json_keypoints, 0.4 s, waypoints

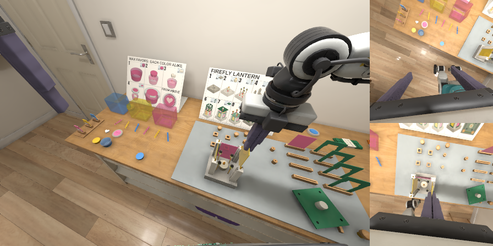R 357 -208 222, 3 -1 -100, -37 -93 0, 1. L 330 290 403, 0 0 -100, 18 -98 0, 128. Base. Camera 150 -3 542, 70 -3 -72, -4 -100 0
{"right": {"points": [353.4, -206.3, 342.3, 360.4, -197.9, 222.3, 352.7, -217.3, 222.4]}, "left": {"points": [330.5, 290.3, 523.3, 343.7, 217.7, 403.2, 316.7, 363.3, 403.5]}, "base": [0.0, 0.0, 0.000]}

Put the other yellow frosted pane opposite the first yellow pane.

{"right": {"points": [360.7, -209.1, 287.3, 363.4, -199.9, 167.2, 356.0, -218.5, 167.3]}, "left": {"points": [331.0, 290.0, 523.2, 344.2, 217.5, 403.0, 317.2, 363.0, 403.4]}}
